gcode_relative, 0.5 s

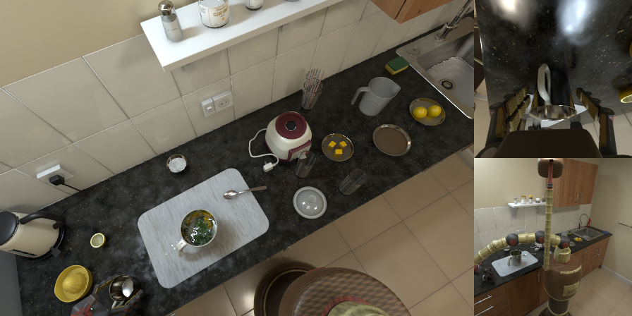R 303 682 46, 40 -41 -82, 71 70 -1, 103. Base. Camera 226 237 1062, 42 -5 -90, -23 -97 -5

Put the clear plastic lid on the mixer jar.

G91 G1 X-1.8 Y1.2 Z12.9 A0.0 B0.0 C0.0 S106.2
